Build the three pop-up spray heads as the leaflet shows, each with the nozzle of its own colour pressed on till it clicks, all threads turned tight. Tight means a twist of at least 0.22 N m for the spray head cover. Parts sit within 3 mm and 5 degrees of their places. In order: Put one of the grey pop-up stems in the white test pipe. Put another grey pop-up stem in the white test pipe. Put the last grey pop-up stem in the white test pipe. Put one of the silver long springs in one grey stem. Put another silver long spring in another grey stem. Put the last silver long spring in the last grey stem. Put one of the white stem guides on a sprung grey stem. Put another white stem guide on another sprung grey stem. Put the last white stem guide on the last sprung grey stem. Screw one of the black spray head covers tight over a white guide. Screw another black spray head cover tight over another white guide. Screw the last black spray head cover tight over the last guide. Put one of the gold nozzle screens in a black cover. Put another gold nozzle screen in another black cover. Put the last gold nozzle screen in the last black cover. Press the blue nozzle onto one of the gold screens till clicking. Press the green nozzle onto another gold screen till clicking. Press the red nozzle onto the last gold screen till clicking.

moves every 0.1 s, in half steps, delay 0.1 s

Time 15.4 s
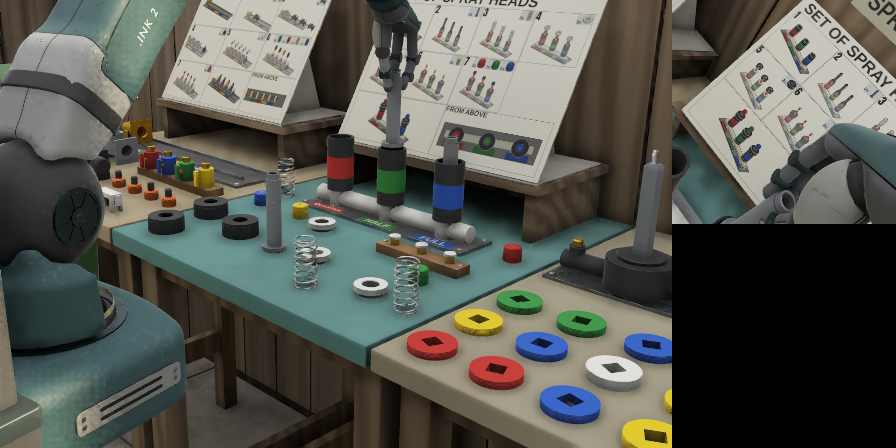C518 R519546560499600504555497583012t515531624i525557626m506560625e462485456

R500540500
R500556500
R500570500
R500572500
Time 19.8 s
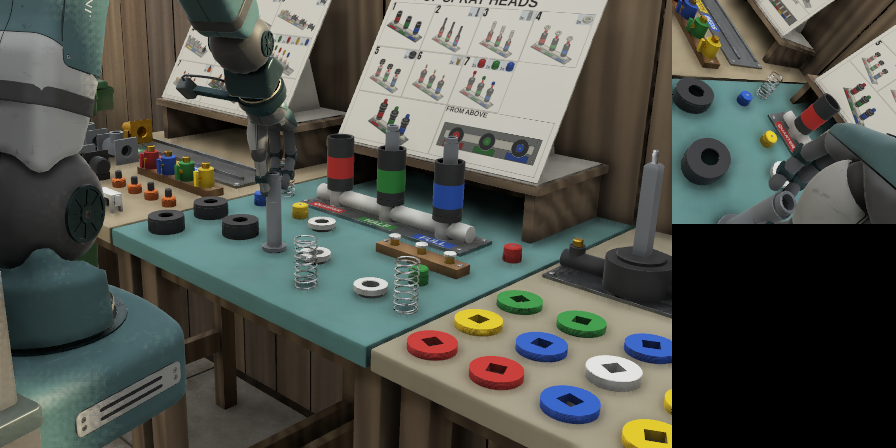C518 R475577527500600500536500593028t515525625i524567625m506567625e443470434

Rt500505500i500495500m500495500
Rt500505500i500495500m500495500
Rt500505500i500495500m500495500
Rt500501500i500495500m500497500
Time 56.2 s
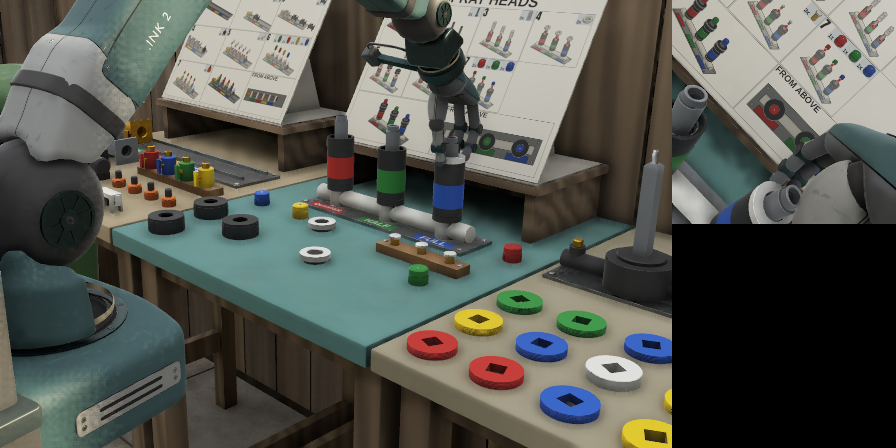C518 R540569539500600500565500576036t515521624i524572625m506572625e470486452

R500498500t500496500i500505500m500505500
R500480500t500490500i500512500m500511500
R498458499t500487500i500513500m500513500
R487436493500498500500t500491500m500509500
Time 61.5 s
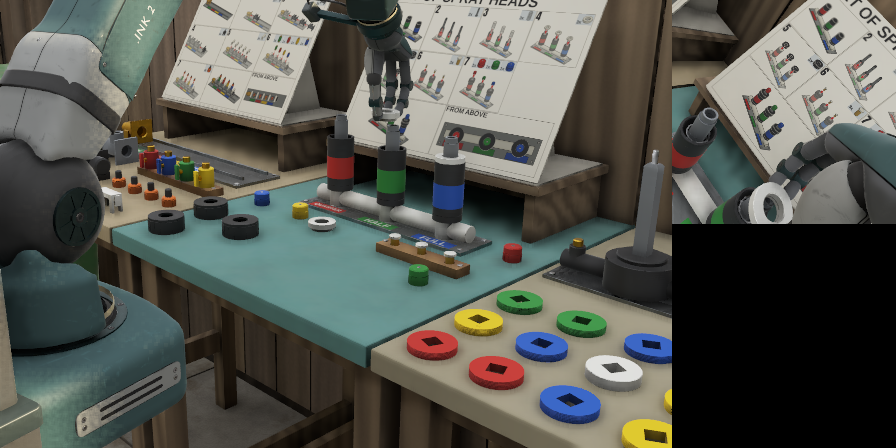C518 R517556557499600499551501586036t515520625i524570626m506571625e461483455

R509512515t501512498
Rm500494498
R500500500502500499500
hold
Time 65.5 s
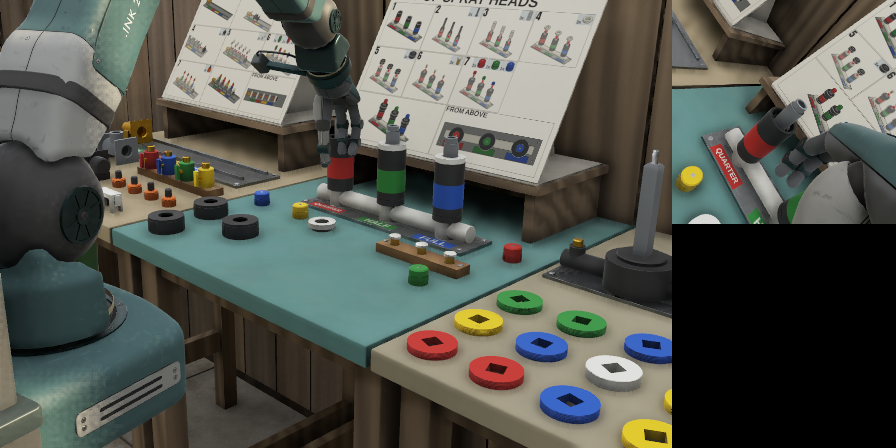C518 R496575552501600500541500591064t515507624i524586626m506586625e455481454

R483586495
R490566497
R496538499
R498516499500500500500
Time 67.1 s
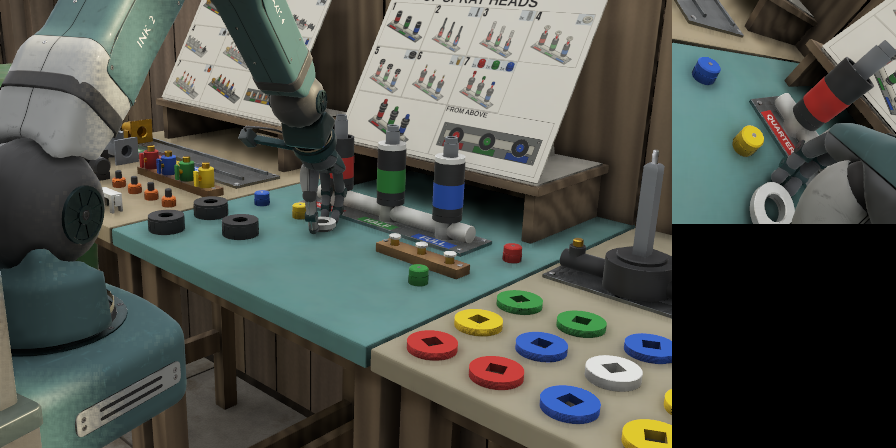C518 R492599551500600500540500591042t515518624i524575626m506575625e457488463

Rt500504500i500494500m500495500
Rt500499500i500494500m500499500
Rt500503499i499498499m500499499
R500488500t501508499i499497499m500497499
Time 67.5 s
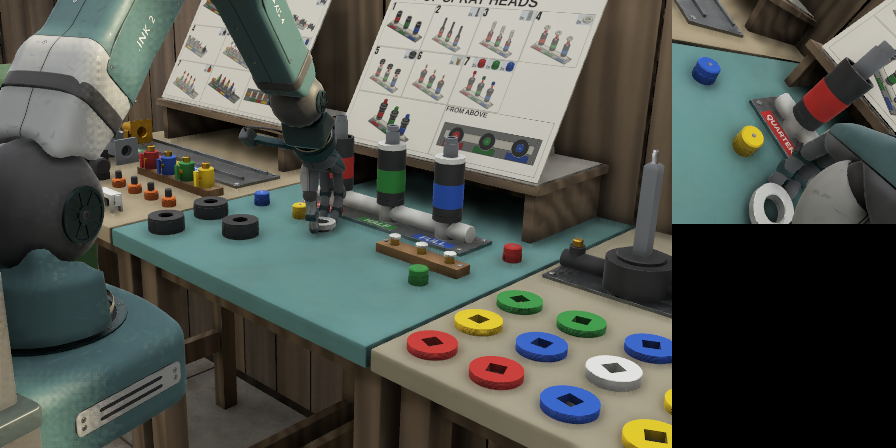C518 R492599551500600500540500591038t515518625i524570626m506572626e457488463

R500470500t501513498i499497499m500495499
R501444502t501509499m500497499
R502420507i499495499m500496499
R503404513t500508499
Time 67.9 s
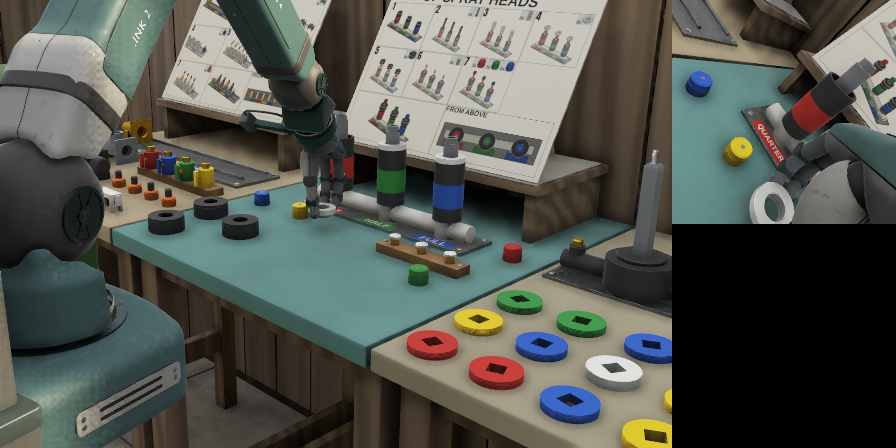C518 R492591552500600500540500591036t515520624i524571626m506571625e456486460

R505398520500498500500t500509499
R506400531
R510402542i500495499m500495499
R511412553500498500500t501510498
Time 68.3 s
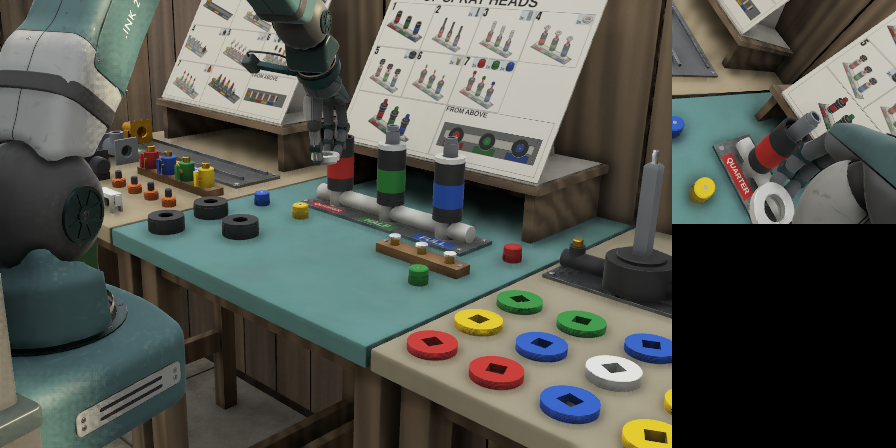C518 R493571557500600500540500592036t515520624i524571625m506571625e454481455

R514422566
R517440577500498500500
R521462586500498500500
R519488575t501511498i499494499m500495498
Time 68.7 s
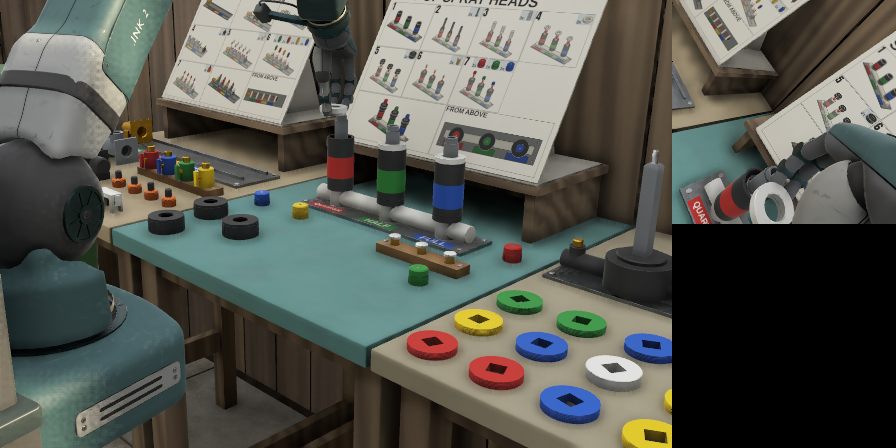C518 R497556570500600499538501592036t515520624i524570625m506571625e455486461

R513510553t501512498m500494498
R506516526
R502510509
hold
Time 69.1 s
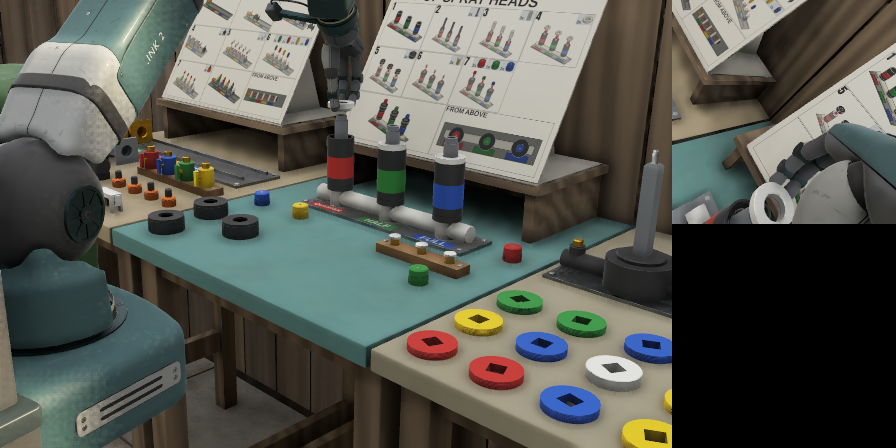C518 R499557580500600499538501593035t515520624i524570626m506571625e459496470

hold
R500508500
R500516500
R500522500
R500524500
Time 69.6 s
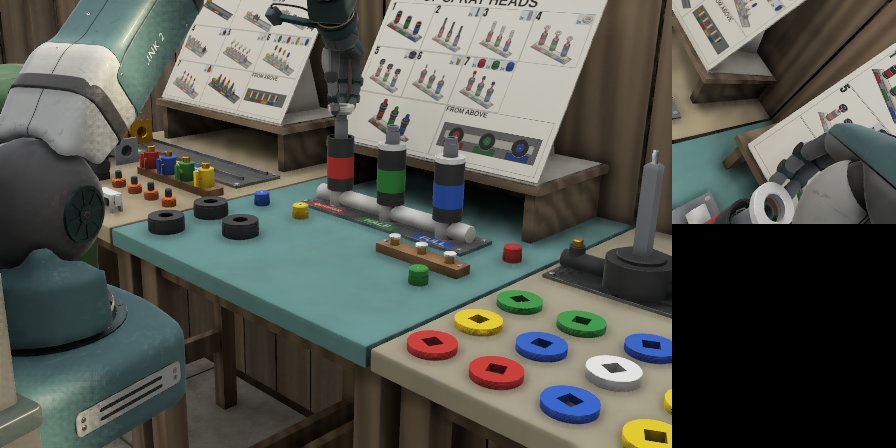C518 R499559580500600500538500593035t515520624i524570626m506571625e459496470

R500532500
R500542500
R500538500
R500526500
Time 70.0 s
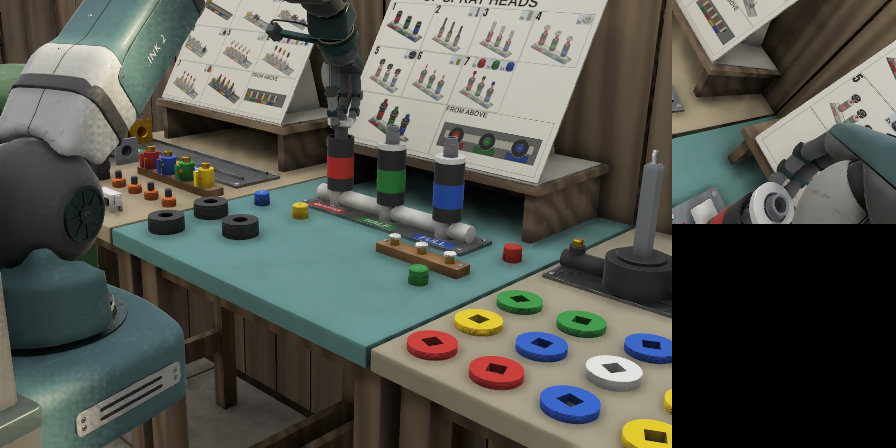C518 R499566580500600500538500593035t515520624i524570626m506571625e459497471

R500512500
R500504500
hold
hold
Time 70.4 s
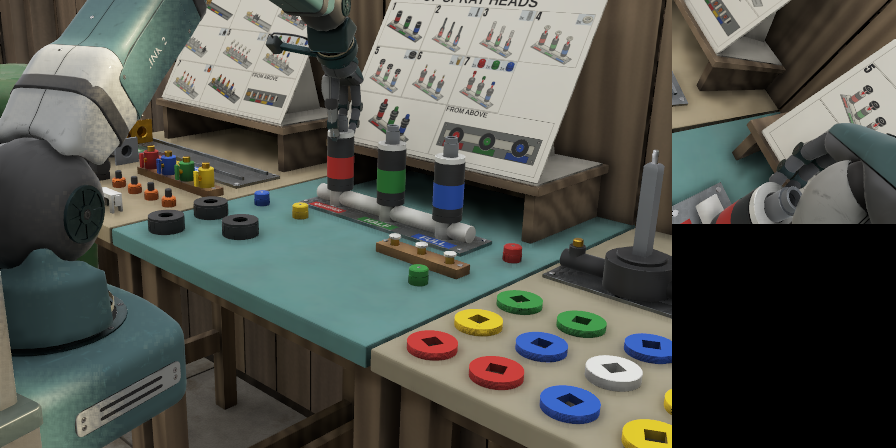C518 R499569580500600500538500593035t515520624i524570626m506571625e459498472

R500500500t501506499i500497499m500497499
R500502500t500499500i500499500m500499500
Rt500498500i500502500m500502500
R500498500t500496500i500505500m500504500
R500480500t500491500i500513500m500512500
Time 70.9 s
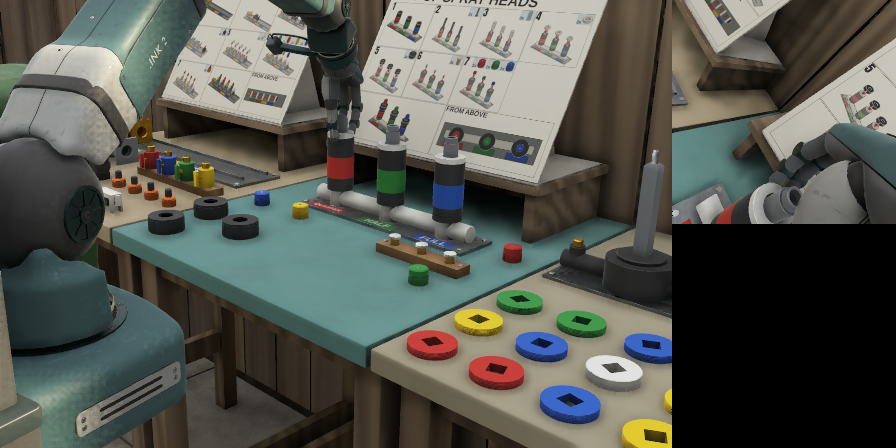C518 R499569580500600500538500593039t515518624i524572626m506572625e459498472

R496460499t500481500i500521500m500521500
R479456494500496500500t500485500i499517500m500517500
R457470489500494500500t500491500
R434502483500490500500
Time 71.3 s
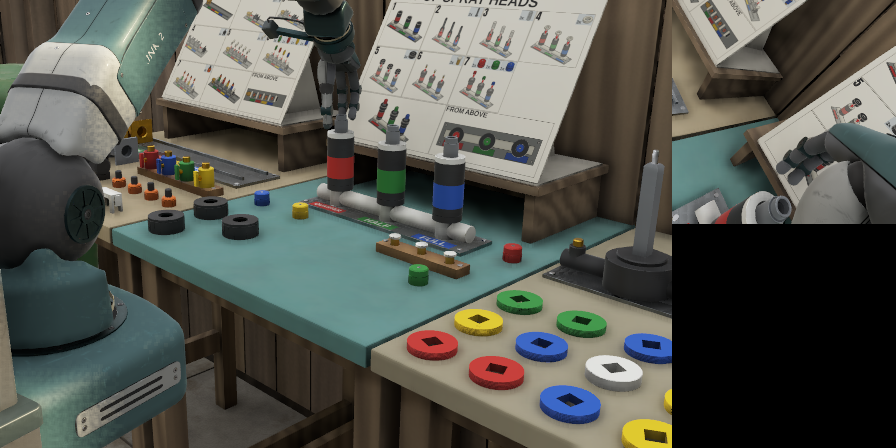C518 R497563579500600500536500593074t515502625i524591626m507591625e458496471

R419532479500488500500
R409550476500486500500
R409554478500486500500
R409554478500486500500
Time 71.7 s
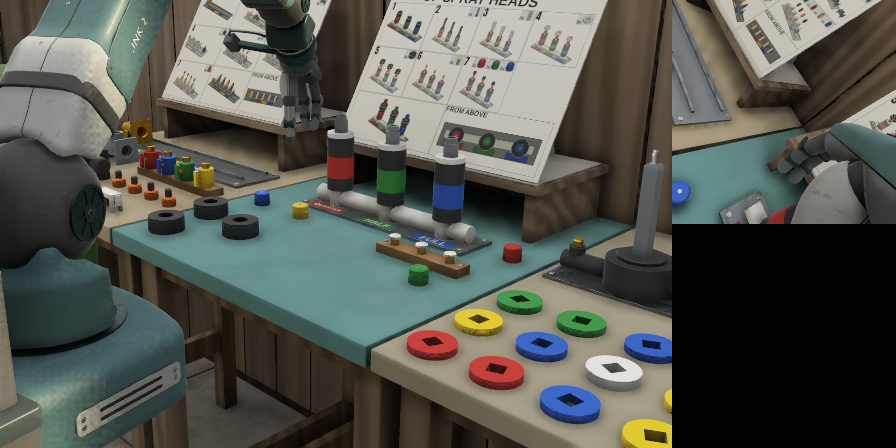C518 R480569575501600500528500596077t515501625i523593626m507592625e452489466

R409554478499486502500
R409554478499486502500
R409556476499486502500
R412556479500486500500
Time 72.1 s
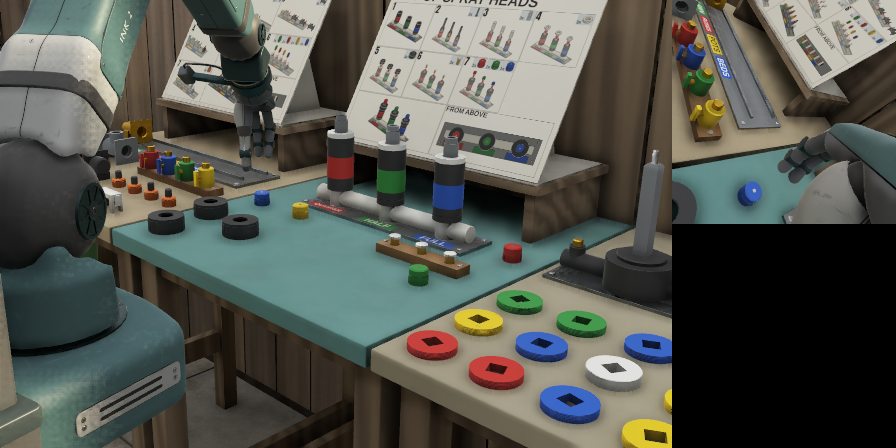C518 R462580571500600500519500598077t515501625i523593626m507592625e446487465

R420554481500486500500
R438546486500490500500
R459534489499494502500
R479518494
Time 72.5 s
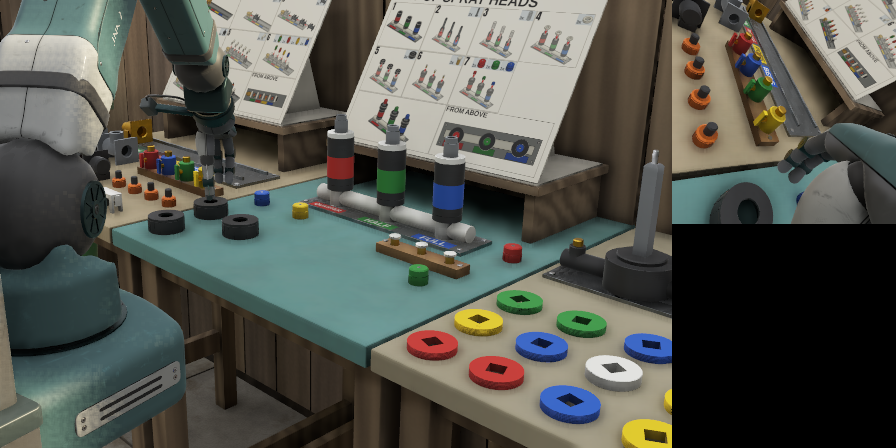C518 R447591568500600500510499599077t515501625i523593626m507592625e441487466

hold
hold
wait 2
R498512499t500504500i500496500m500495500
R498524499
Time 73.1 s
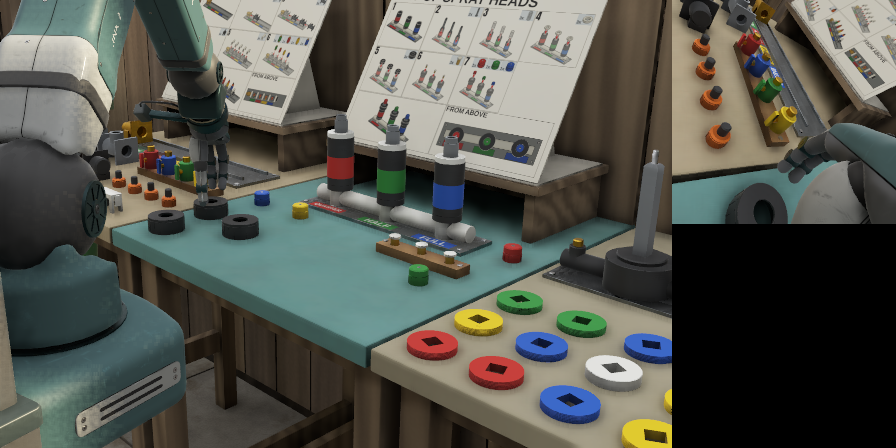C518 R446592567500600500510500599077t515501625i523593626m507592625e440488467

R500530500t500504500i500496500m500495500
R500526500t500504500i500496500m500495500
R501518498t500504500i500496500m500495500
Rt500504500i500496500m500495500
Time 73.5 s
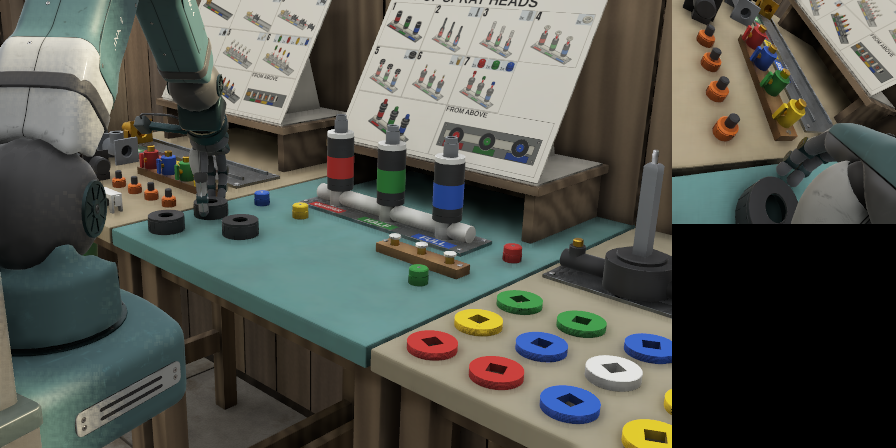C518 R446597567500600500510500599067t515505625i523588626m507587625e440490469

Rt500504500i500496500m500495500
Rt500504500i500496500m500495500
Rt500504500i500496500m500495500
Rt500504500i500495500m500495500
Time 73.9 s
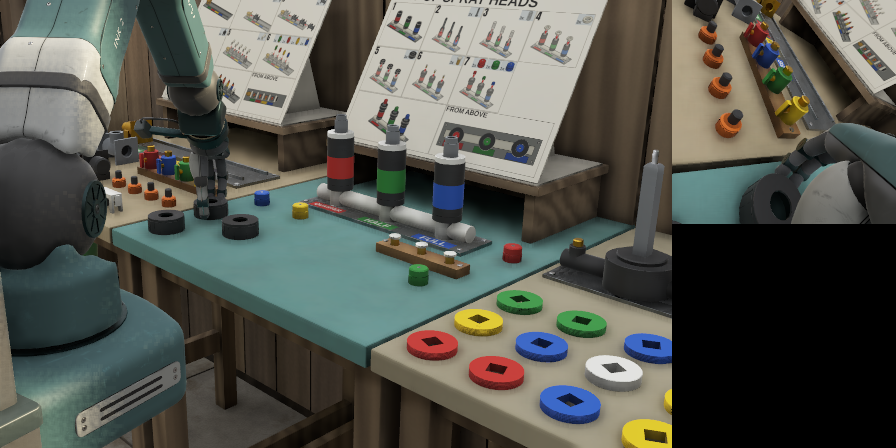C518 R446598567500600500510500599057t515510625i523583626m506580625e440490470

Rt500504500i500495500m500495500
Rt500499500i500495500m500500499
Ri500495500m500501500
R502496501t500501500i500499500m500499500
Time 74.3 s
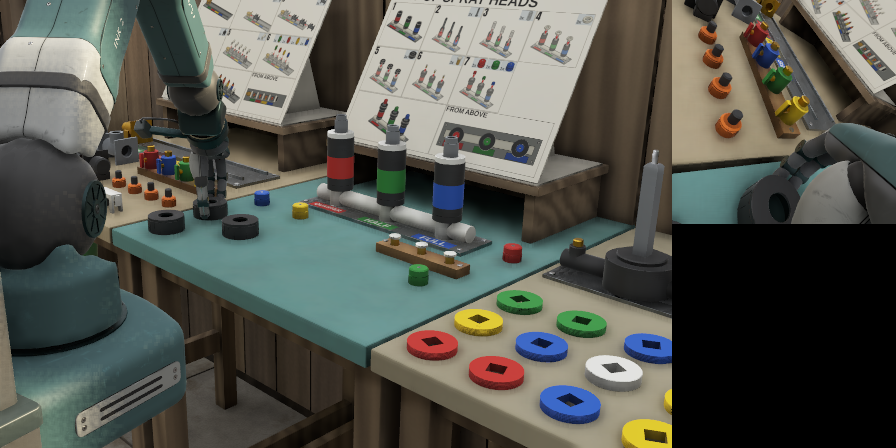C518 R446598567500600500510500599052t515511625i523578626m506577626e440490470

R510482503t500509499i500497499m500495499
R521462506500502500500t501518498i500494499m500491498
R543442511500506500500t501522497i499491498m500490497
R560430516500510500500
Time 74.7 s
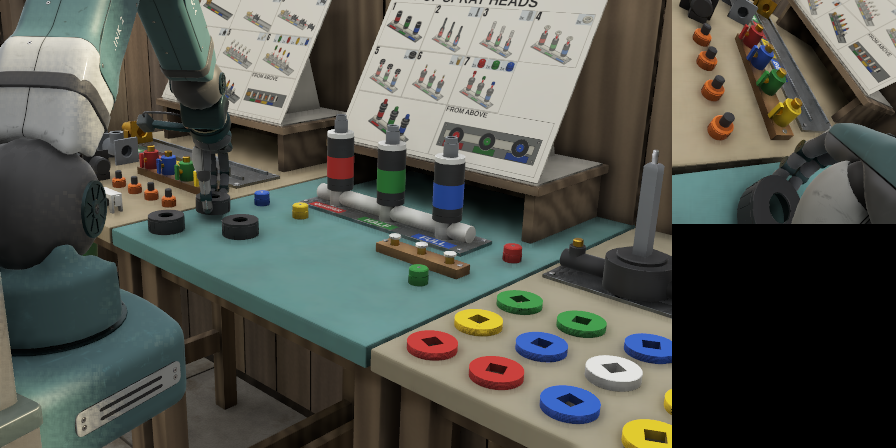C518 R447595568500600500511500599050t515512624i524576625m506577625e440489468

R572424517500512500500t502521497i499489498m499489497
R576422518500514500500
R578424518500512500500
R579424521500512500500
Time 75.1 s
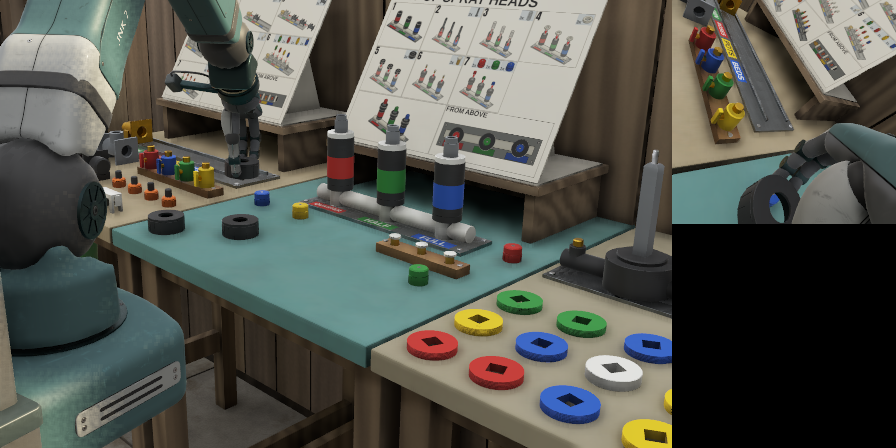C518 R461580571500600500519500598048t515513624i524576625m506576625e444486465

R582426519500512500500
R582430519500512500500
R586434520500512500500
R588438521500512500500
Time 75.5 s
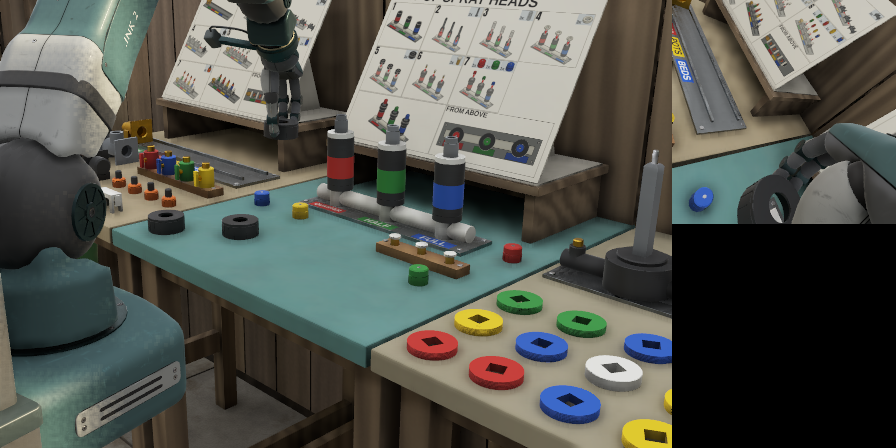C518 R477564575500600500527500596048t515513624i524576625m506576625e449487464

R589448521500512500500
R588464521500512500500
R564494515500508500500
R535520507500504500500
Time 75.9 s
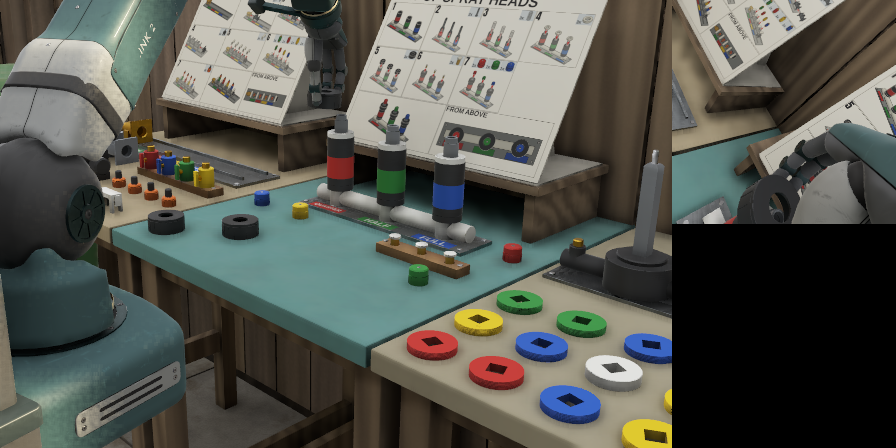C518 R494554579500600500536501593048t515513624i524576625m506576625e456493469

R514520502502502499500
hold
hold
hold
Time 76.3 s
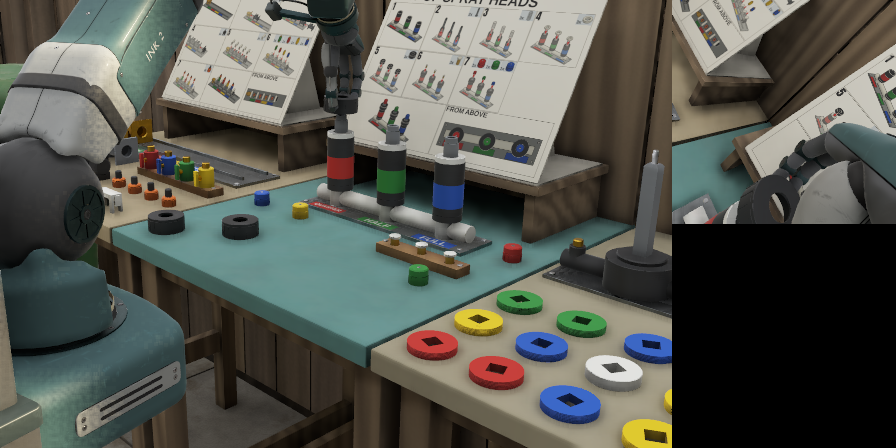C518 R499557580500600500538500593048t515513624i524576625m506576625e459495470

R500500500498498499500
R499502502
R499502502499496498500
R499502502
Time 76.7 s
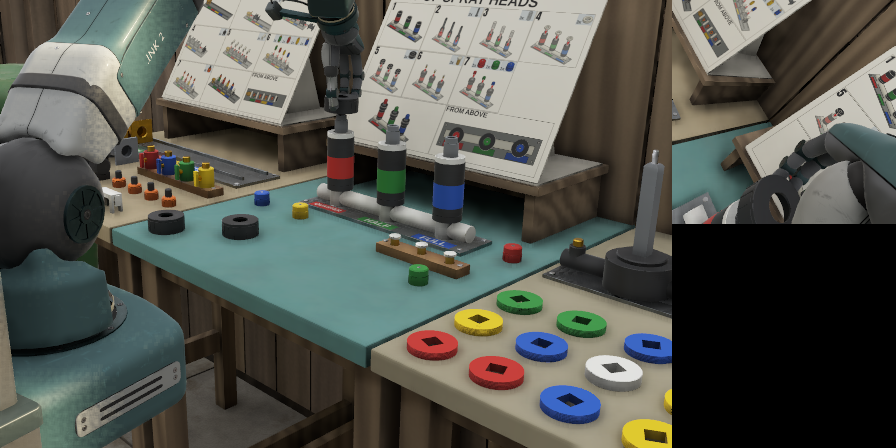C518 R499557580500600499537500593048t515513624i524576625m506576625e459496470

R500502500499496498500
R500502500499496498500
R498502501499496498500
R498504501499496498500
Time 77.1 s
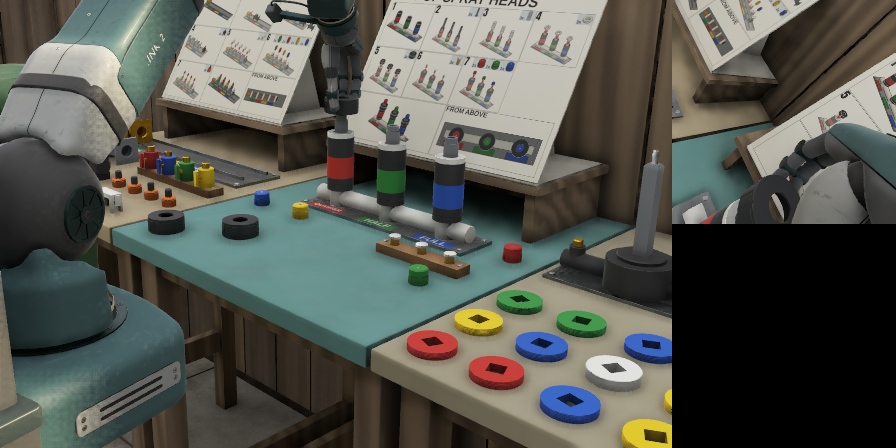C518 R499557580502600499534501594048t515513624i524576625m506576625e459496471

R500508500
R500514500
R500530500
R500544500
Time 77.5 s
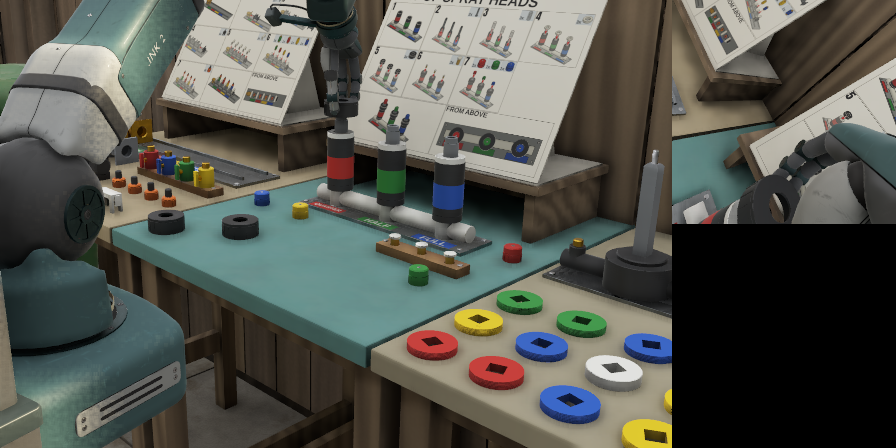C518 R499559580503600498533501595048t515513624i524576625m506576625e459497471

R500548500
R500540500
R500522500501504502500
R502508499502510507500
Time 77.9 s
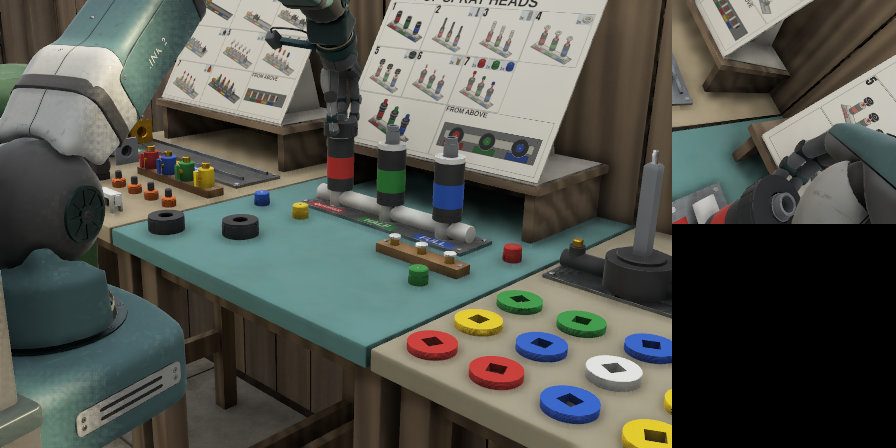C518 R499568581503600498533501595048t515513624i524576625m506576625e459498472

R503502497505518512500t501522497m501490499
R505502497506526516500
R505502497509530519500
R505502497509530519500
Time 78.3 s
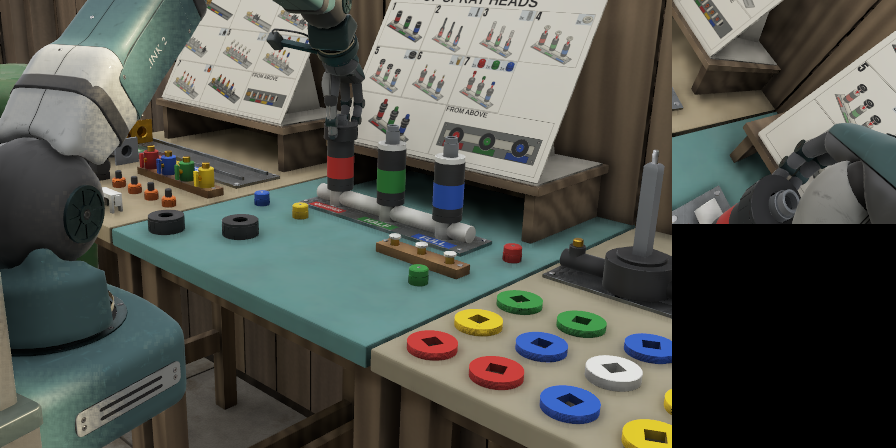C518 R499568580496600502543500590048t514513624i524576625m507576625e459498472

R505502495509530519500
R503504497510528517500t503521497m499490498
R503502497508518510500
R501502498
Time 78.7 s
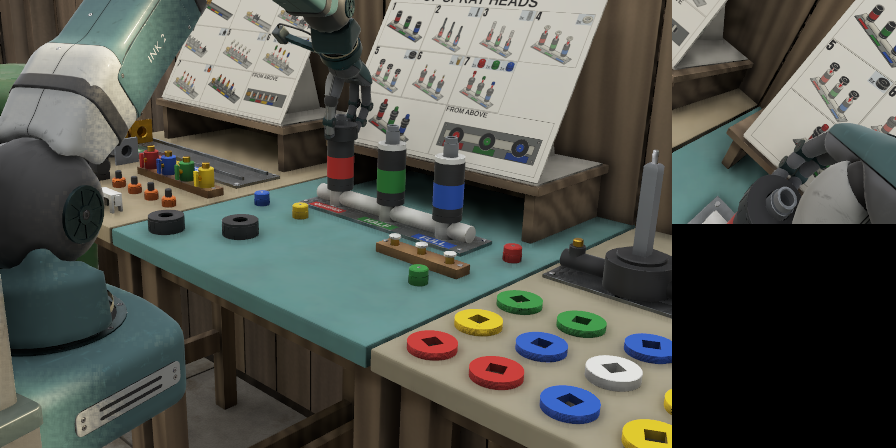C518 R500568580485598511560500580048t514513624i524576625m507576625e460496470

hold
hold
R502500492505498495500t501511499i499495499m500495499
R504500486511494490500t499500500i500499500m500499500
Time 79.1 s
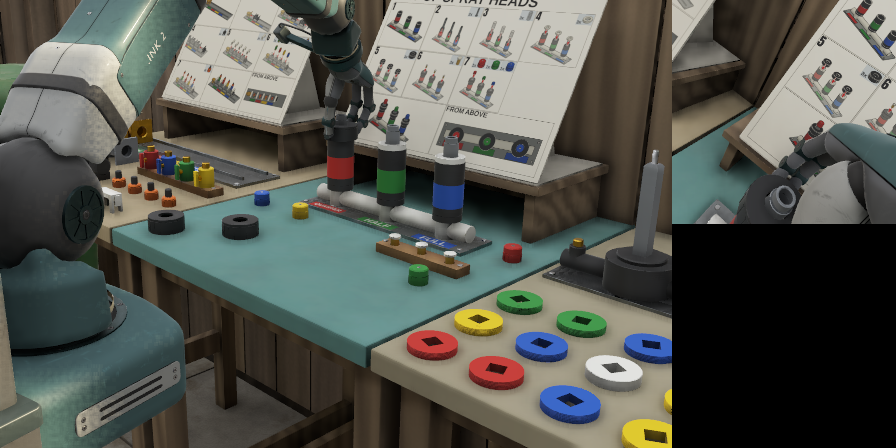C518 R500568580483598513563500578048t515513624i524576625m506575625e460496470

R508502477513490483500t499498500i500502500m500502500
R514504471510484478500t498495500i500503500m500504500
R514506464507482473500t499492500i499506500m500511500
R513506460506480470500t500495500i499505500m500509500
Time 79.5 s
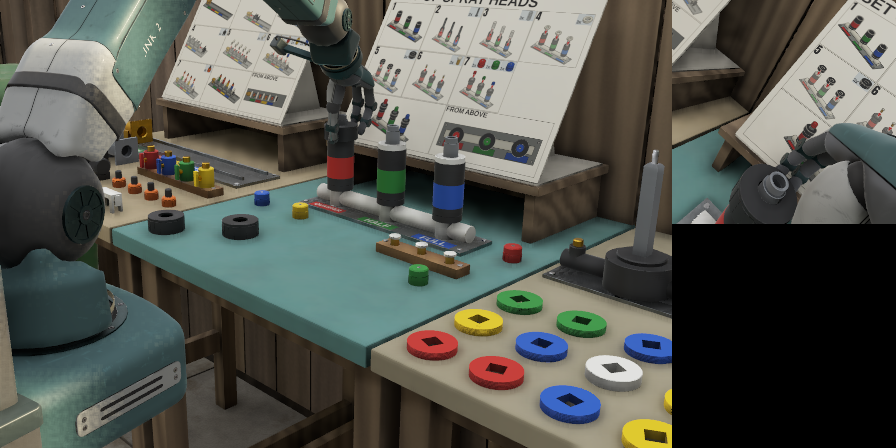C518 R502569577493598519557488581054t515511624i525583625m506577625e459491465

R508506454505482472500t500498500i498502500
R501504451504486476500
R480504451502490486500t500501500
R458502456502492494500i500496500
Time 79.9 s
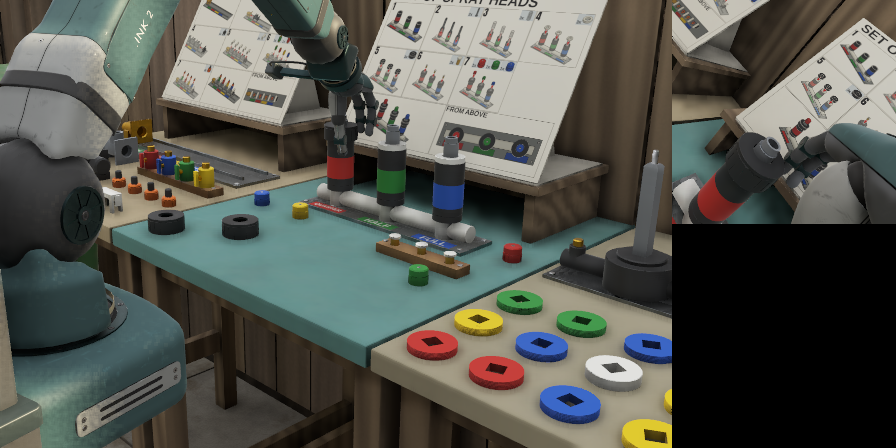C518 R504570568509597523543475587067t515507624i523590625m507586626e457485459

R444502477500492500500i501496500
R436502500498490499500i502497500
R437504521498488499500
R444502531498488499500i503502500
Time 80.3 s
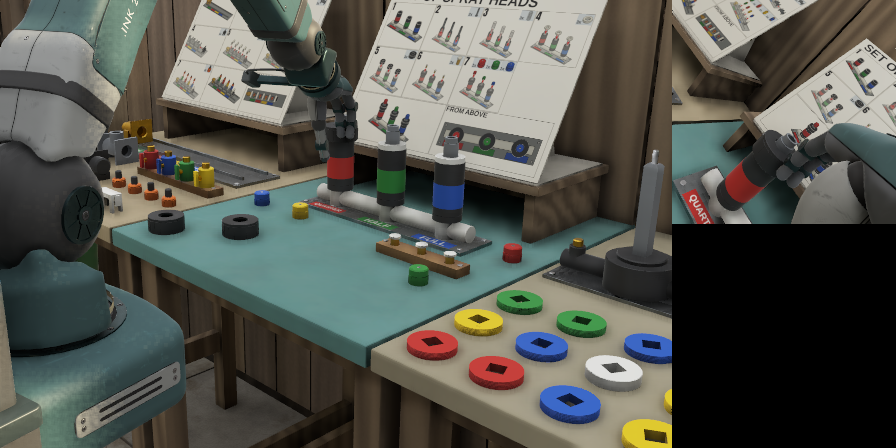C518 R495570562510596524538474589063t515507624i522584625m507586626e453480454

R458504549498492501500
R477506564498494501500i501501500m501508501
R507508566m500511501
R534508561499502502500m499514502
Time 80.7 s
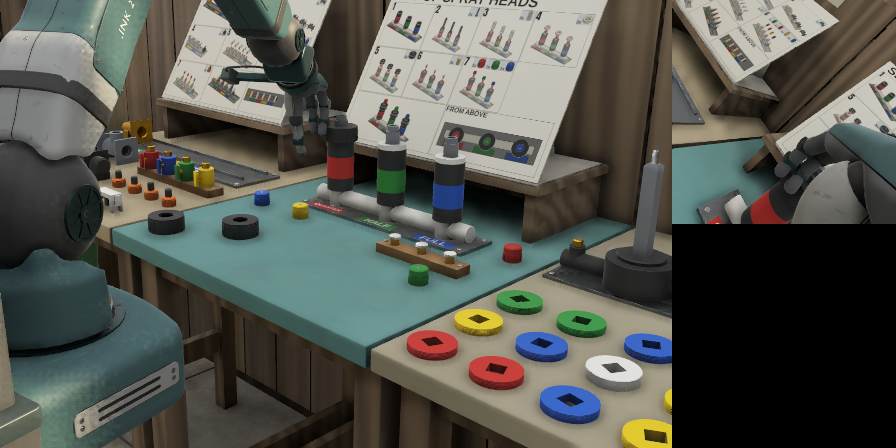C518 R486570570509596525532474591059t515507624i524585625m507577624e451483458

R552506538499506502500m498510501
R561500512499510502500
R557498494500510500500m498501500
R555500481502510501500m498498500
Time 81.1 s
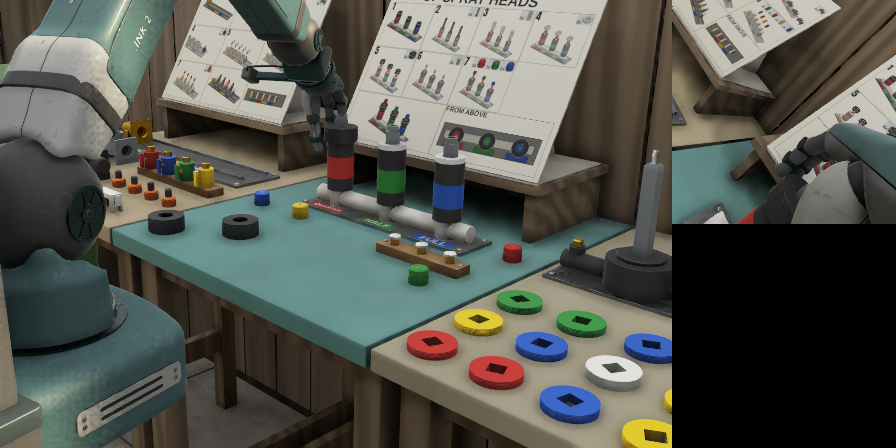C518 R495571578510597524534474590067t515507624i524586625m507593626e455489464

R545502464502510501500m500495500
R535500447500508500500m500494500
R508500438i499494501
R481500439i499492501
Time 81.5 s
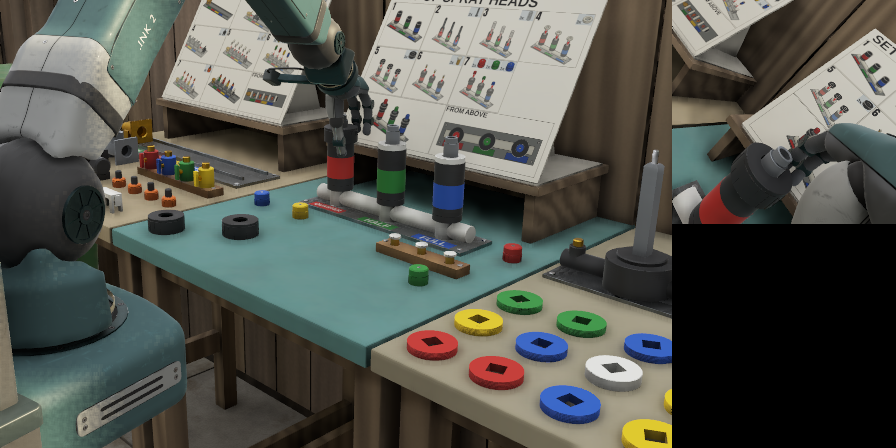C518 R504571572511597524540474588068t515507624i524592625m506589626e458487461

R456500455500496500500i500492501
R438500475500492500500i501493500
R434502499498490499500
R438502517498490501500i503501500
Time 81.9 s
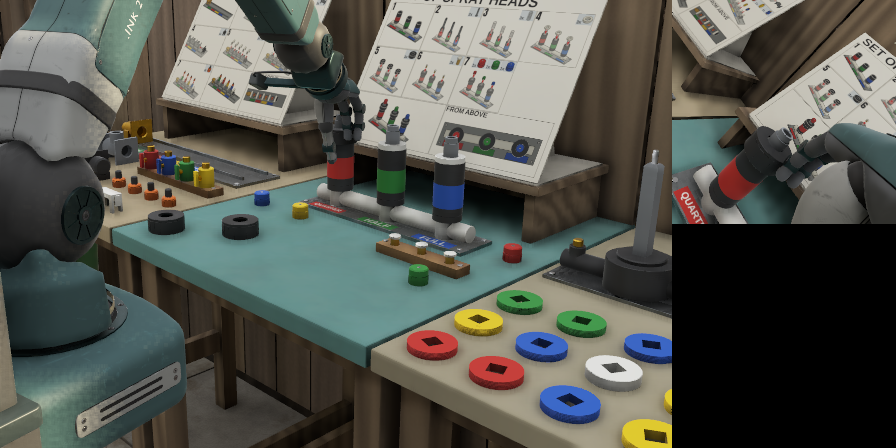C518 R498571562511596524539473588062t515507624i521582626m506586626e454481455

R450502534499490502500i501503500
R460504551500490500500i501504500m502504500
R483508564m502509501
R509508569498498501500i500502500m501513501
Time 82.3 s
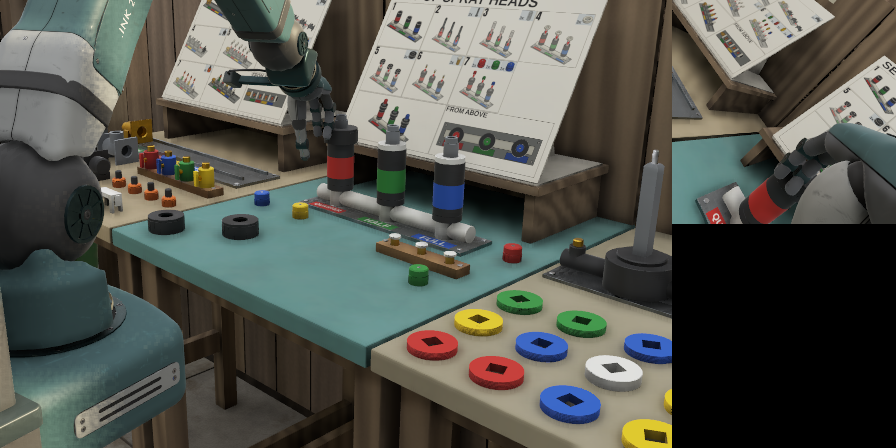C518 R487571567509596525533473590058t515507625i524584626m506576624e451482457

R535506555498502501500m500515501
R550504538499506502500m499513501
R542502515m498506500
R517500505m497502500
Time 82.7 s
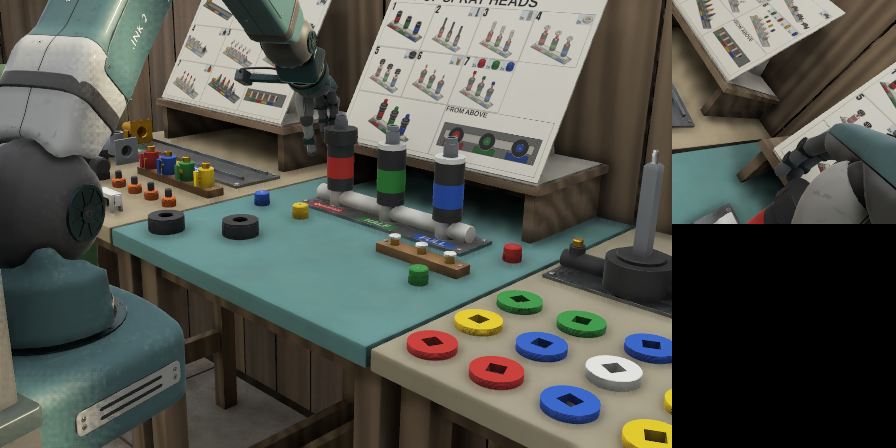C518 R492572578509597524533474591066t515507625i524586626m509591625e454488464

Rm498496500
R502498501500500500500m499494500
Rm500494500
R500500500
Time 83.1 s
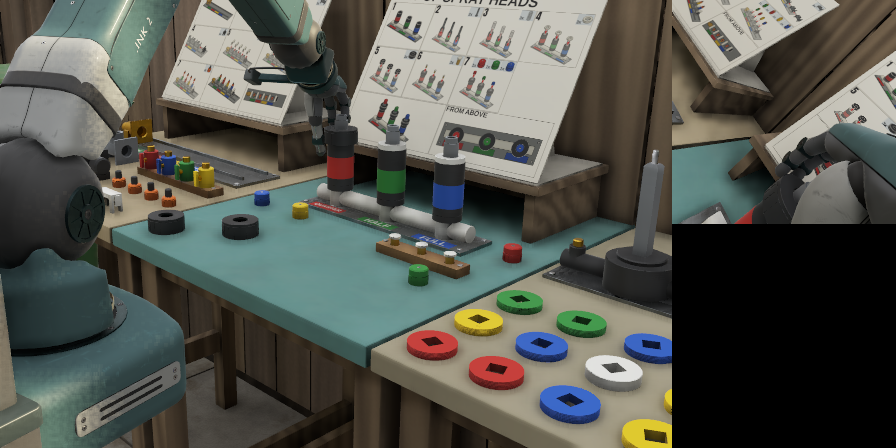C518 R494572579509597524534474590066t515507624i524586626m506590625e455489465

Rm500496500
hold
R511500497500502500500m500495500
R530500489500506500500
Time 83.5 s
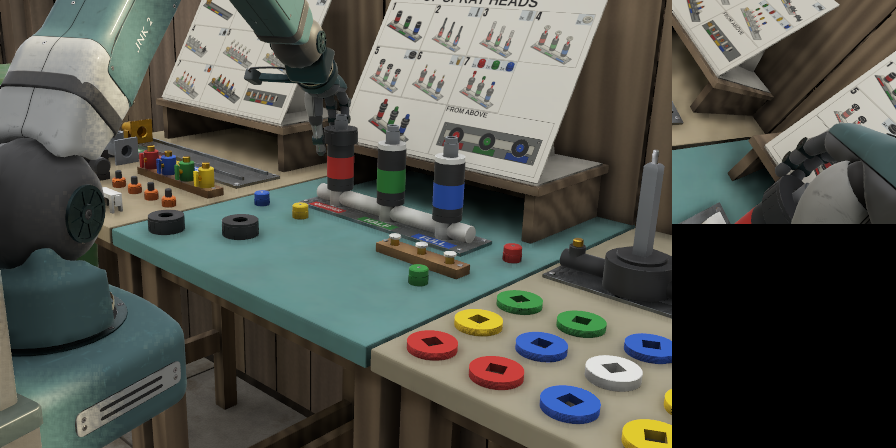C518 R494572579509597524534474590065t515507624i524586626m506589625e455489465

R547500479500508500500
R550502468500510500500m500495500
R539500454500508500500m500496499
R518500439500506500500i499495500m500501500
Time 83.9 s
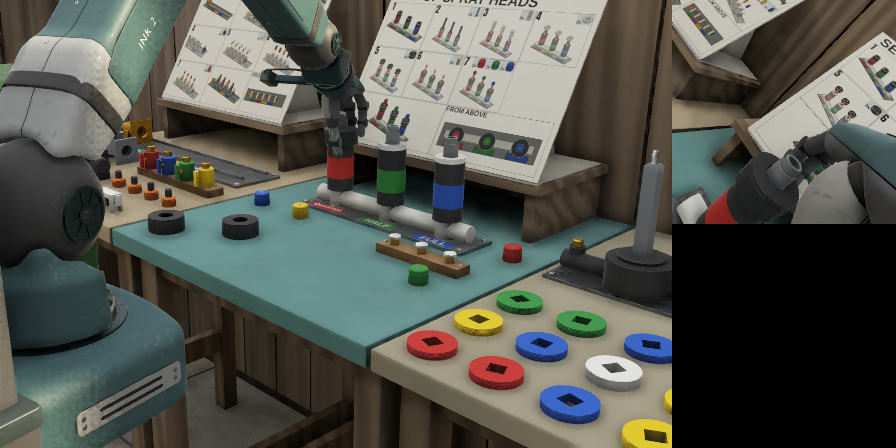C518 R503572575510597524539474588065t515507624i525591625m506584625e457489464

R493500434i499493500
R466500439i500492500m500503500
R448500462500494500500i501493500
R437500488498490499500
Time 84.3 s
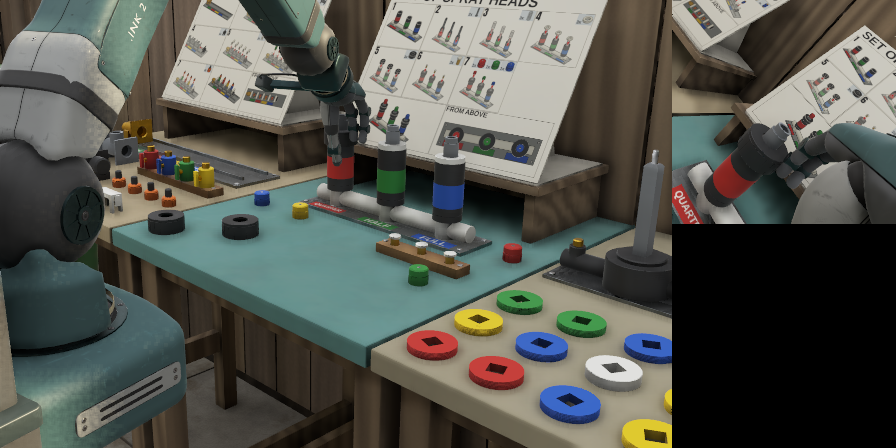C518 R500572562511596524541474587063t515507624i522585625m506586625e456483456

R435500512498488499500i501500500
R440502525500488500500i500503500
R451502537497486495500i500503500
R467504545493482488500
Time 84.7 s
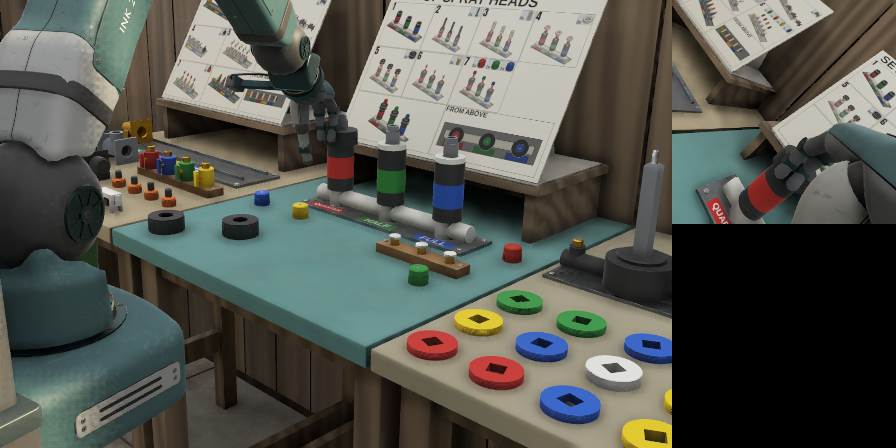C518 R488572565510596525534473590061t515507624i524585625m506582625e452481455

R486502546491478481500m501505501
R497502545487476478500m501508501
R503500542486476476500m500503501
R509496536488476474500m499500500
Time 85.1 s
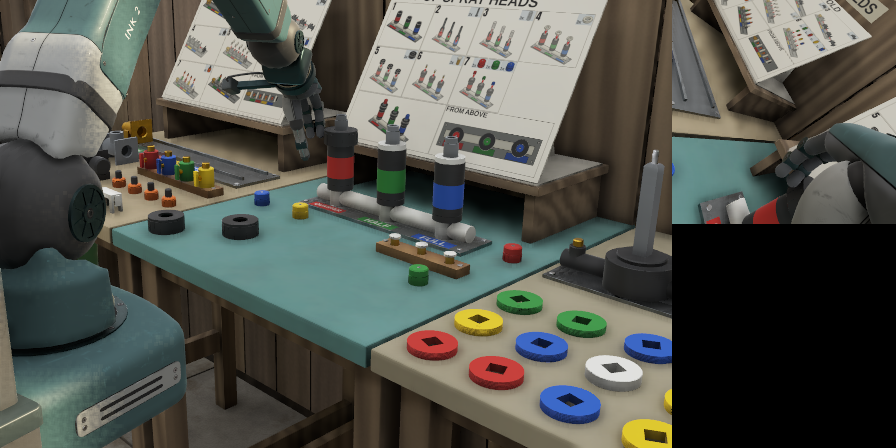C518 R487573573519596519515478596064t515507625i524586625m507588625e451484461

R517496529488476474500
R523496525486476474500
R524496519486476474500m500499500
R525496515486476474500
